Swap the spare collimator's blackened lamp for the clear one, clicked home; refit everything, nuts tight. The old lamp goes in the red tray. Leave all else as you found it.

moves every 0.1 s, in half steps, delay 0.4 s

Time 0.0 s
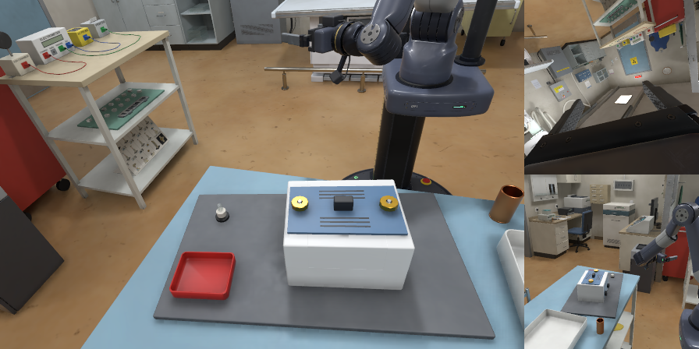C539 R516560464442507581419493442110e584490457

hold
B501496500
B505487500
R498500502 B509474500
B514462500
B517452499
B520445499
B520442500
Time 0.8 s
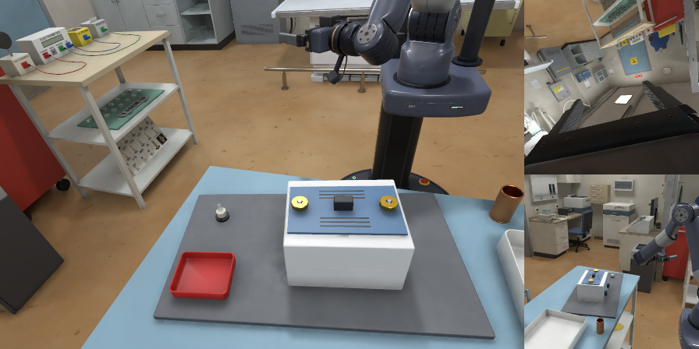C539 R512560464442507581419493442110e582490457

B520443500
B519447500
B517453499
B514461499
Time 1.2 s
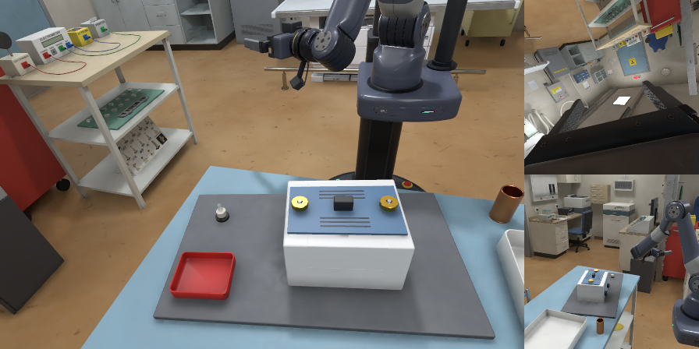C539 R489560462442507581419493442110e561490454

B510472500
B505485500
hold
hold
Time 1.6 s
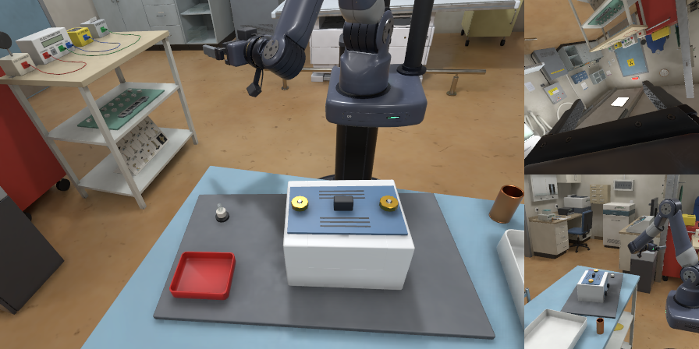C539 R465560459442507581418493443110e536490452

hold
R498500500
hold
hold
